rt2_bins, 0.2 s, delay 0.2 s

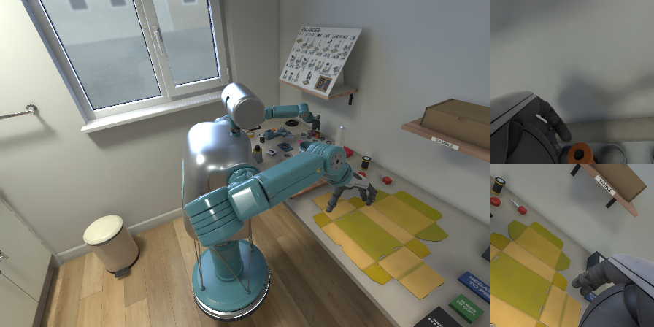R 382 -385 1042, 0 0 -100, 100 0 0, 96, tips 15 -12 123, 21 106 124, 4 106 125. L 746 434 809, 21 -21 -96, -71 -71 0, 18, tips 17 -24 106, 17 -70 107, 6 -43 74. Base. Camera 20 -790 1541, 15 81 -57, 97 -24 -9

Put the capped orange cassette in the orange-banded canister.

0 128 128 128 128 128 128 0 128 128 128 128 128 128 128 128 128 129 127 123 126 126 128 208 128 127 128 128 129 128 128 128 128 128 128 128
